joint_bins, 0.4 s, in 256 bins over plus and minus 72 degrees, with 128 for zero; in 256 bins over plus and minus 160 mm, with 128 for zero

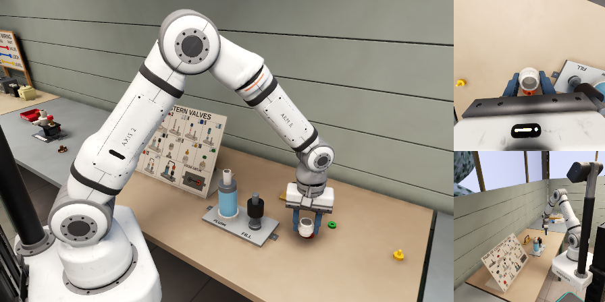R joints 15 32 108 0 39 -62, 554 -133 105, 0 -1 -100, -74 68 -1, 41. Torso joints 541. Base. Camera 97 -591 679, 40 78 -48, 88 -46 -3

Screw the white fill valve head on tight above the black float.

115 112 138 128 134 65 86 128 128 128 128
